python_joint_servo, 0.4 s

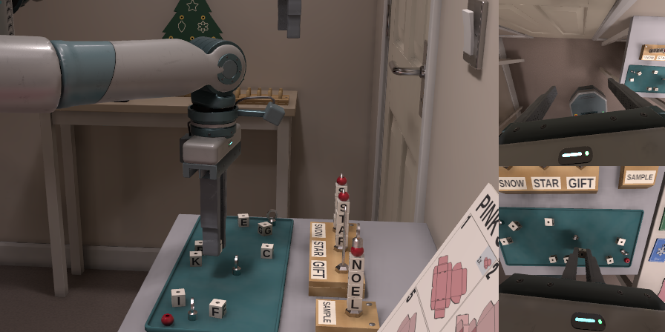R joints 68 74 -73 106 -97 88 -129, 518 -493 59, 0 0 -100, -32 -95 0, 17. L joints 109 7 -94 63 107 -97 57, 690 -3 314, 0 0 -100, 0 -100 0, 128. Torso joints 652. Camera 485 -1440 468, 8 95 -29, 100 -9 0
right.servo_j([1.182, 1.284, -1.272, 1.859, -1.697, 1.530, -2.252])
right.gripper.move(0.017)
left.servo_j([1.901, 0.123, -1.641, 1.104, 1.876, -1.692, 0.989])
left.gripper.move(0.128)
torso.move(0.652)

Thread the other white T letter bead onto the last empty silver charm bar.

right.servo_j([1.340, 1.105, -1.260, 1.531, -1.681, 1.668, -2.506])
right.gripper.move(0.000)
left.servo_j([1.903, 0.123, -1.640, 1.104, 1.877, -1.693, 0.990])
torso.move(0.651)
